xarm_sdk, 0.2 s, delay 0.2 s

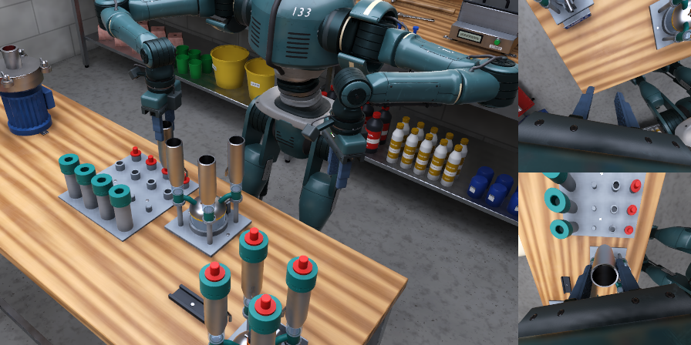R 415 -130 262, 0 0 -100, -97 -25 0, 42. L 357 322 306, 0 0 -100, -62 -79 0, 38. Base. Camera 1140 658 949, -65 -45 -61, -59 81 4
right.set_servo_cartesian([415.1, -130.0, 262.0, -180.0, -0.1, -75.5])
right.set_gripper_position(321)
left.set_servo_cartesian([356.8, 322.3, 306.3, -179.9, 0.0, -38.1])
left.set_gripper_position(293)
base.move(0.0, 0.0, 0.0)

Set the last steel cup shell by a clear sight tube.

right.set_servo_cartesian([396.5, -111.1, 283.5, -179.9, -0.2, -92.4])
right.set_gripper_position(246)
left.set_servo_cartesian([356.7, 322.4, 306.3, -179.9, 0.0, -38.1])
